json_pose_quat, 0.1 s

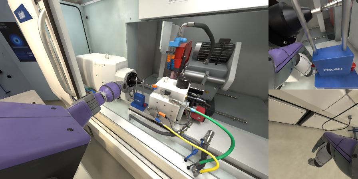R 59 -372 640, -48 4 -88, 68 -62 -39, 13, tips 14 27 125, 15 67 125, 6 43 74, -10 40 66. L 603 457 966, 16 -21 -96, -93 -35 -8, 4, tips 16 -33 124, 16 -60 125, 6 -45 63, -11 -43 56. Base. Head 37 31. Camera 76 54 1456, 68 52 -52, 60 -80 0
{"right": {"position": [0.059, -0.372, 0.640], "rotation": [0.124, -0.875, -0.416, 0.213], "gripper": 0.013, "thumb": [0.014, 0.027, 0.125], "index": [0.015, 0.067, 0.125], "middle": [0.006, 0.043, 0.074], "ring": [-0.010, 0.040, 0.066]}, "left": {"position": [0.603, 0.457, 0.966], "rotation": [0.042, 0.811, -0.570, 0.127], "gripper": 0.004, "thumb": [0.016, -0.033, 0.124], "index": [0.016, -0.060, 0.125], "middle": [0.006, -0.045, 0.063], "ring": [-0.011, -0.043, 0.056]}, "base": [0.000, 0.000, 0.000], "head": [0.649, 0.549]}

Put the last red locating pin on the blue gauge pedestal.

{"right": {"position": [0.060, -0.372, 0.640], "thumb": [0.015, 0.028, 0.124], "index": [0.015, 0.066, 0.125]}, "left": {"gripper": 0.000, "thumb": [0.018, -0.047, 0.120], "index": [0.018, -0.046, 0.120]}}
